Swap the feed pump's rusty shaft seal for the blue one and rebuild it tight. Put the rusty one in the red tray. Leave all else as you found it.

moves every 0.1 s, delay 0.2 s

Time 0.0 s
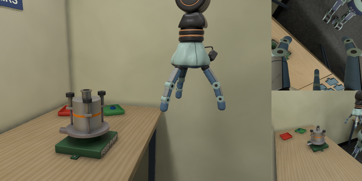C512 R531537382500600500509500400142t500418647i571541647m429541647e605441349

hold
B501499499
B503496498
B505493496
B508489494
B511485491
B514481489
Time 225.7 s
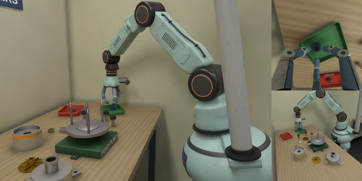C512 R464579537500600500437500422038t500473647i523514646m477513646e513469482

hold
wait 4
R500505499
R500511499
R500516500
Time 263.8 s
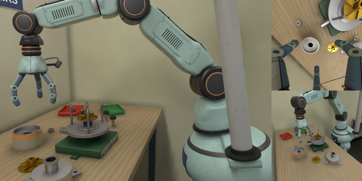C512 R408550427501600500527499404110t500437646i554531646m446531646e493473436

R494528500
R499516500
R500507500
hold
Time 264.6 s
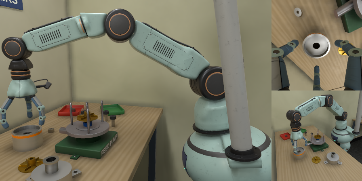C512 R399567427500600500527500404110t500437646i554531646m446531646e484486435

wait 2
R499504500
R499509500
R499516501
R499522501
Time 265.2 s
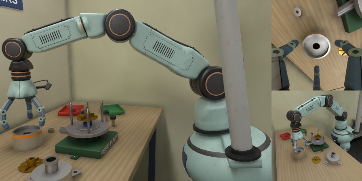C512 R399569427500600500527500404110t500437646i554531646m446531646e484486435

R499522500
R500517500
R501510500
R500505500
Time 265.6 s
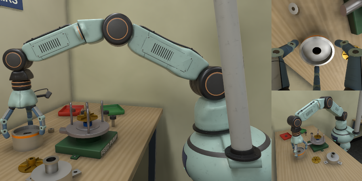C512 R399577427500600500527500404110t500437646i554531646m446531646e483489435

hold
hold
R500500500t500509500i495497500m505497500
hold
Ri495497500m505497500
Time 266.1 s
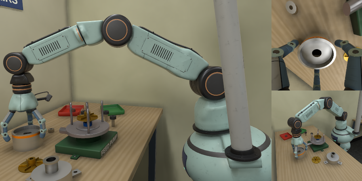C512 R399579427500600500527500404110t500437646i554531646m446531646e482490435

Rt500501500i495497500m505497500
Rt500495500i495497500m505497500
Ri499500500m505497500
Rt500502500i495497500m505497500
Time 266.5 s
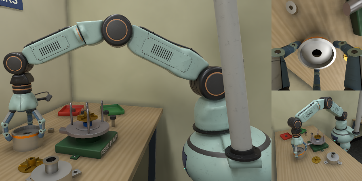C512 R399579427500600500527500404096t500444646i549528646m452528646e482490435

Rt500514500i484491499m516491499
Rt500522499i473485496m526486496
Rt500522498i470483494m529484494
hold
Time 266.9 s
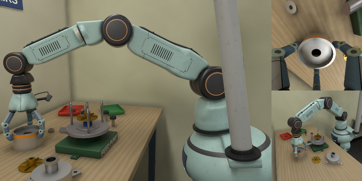C512 R399579427500600500527500404092t500444647i547527646m455525647e482490435

hold
Ri471484494
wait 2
R500497500
R500492500
R500481500
R500471500
R500464500
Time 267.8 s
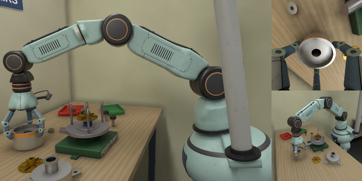C512 R399577427500600500527500404091t500445647i547527646m455525647e482490435

R500463500
R501462500
R503463500
R510462500
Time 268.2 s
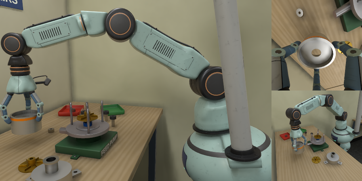C512 R399562427500600500527500404091t500445647i547527646m455525647e485485435

R519462500
R532463500
R540466500
R544472501
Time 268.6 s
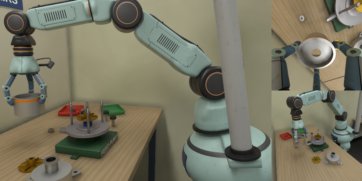C512 R405546427499600500527500404091t500445647i547527646m455525647e490477436

R546480501
R546489501
R547496500
R547499500
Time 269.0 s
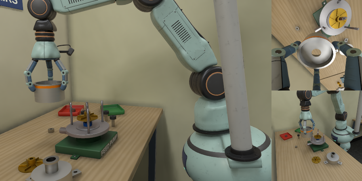C512 R425535428499600500527500404091t500445647i547527646m455525647e508459438

R546499500
R541499501
R536499501
R524500500
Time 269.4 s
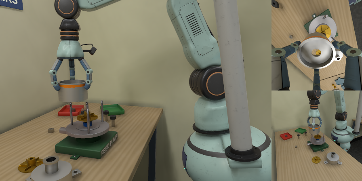C512 R445535428499600500527500404091t500445647i547527646m455525647e526448440

R513501500m528486493
R504502500
R501503500
R501502500501500499500
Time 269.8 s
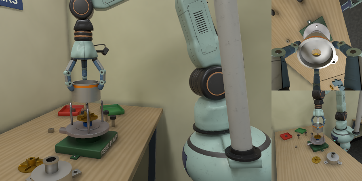C512 R454535428499600500527500404091t500445647i547527646m455525647e536444441

hold
hold
hold
R499500500
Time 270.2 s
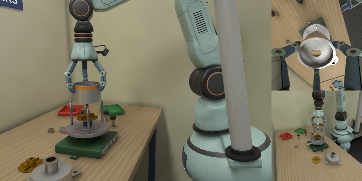C512 R454536428500600501527500404091t500445647i547527646m456525647e536445441

R499501499
R499504499
R500506500
R500506500
R500504500
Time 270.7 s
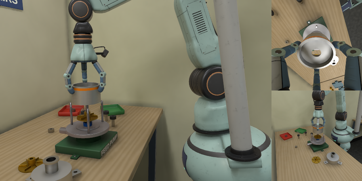C512 R454538428500600500527500404091t500445647i547527646m456525647e535445441

hold
hold
hold
R500501500
R500505500
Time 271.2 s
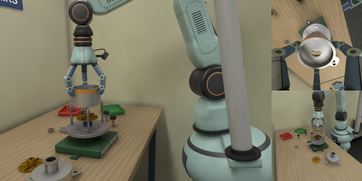C512 R454539428500600500527500404091t500445647i547527646m456525647e534445441

R500511500
R500516500
R500519500
R501520500
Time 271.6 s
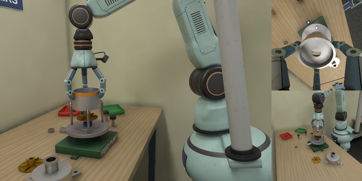C512 R454543428500600500527500404091t500445647i547527646m456525646e533445441

R501520500
R500519500
R500519500
R500517500
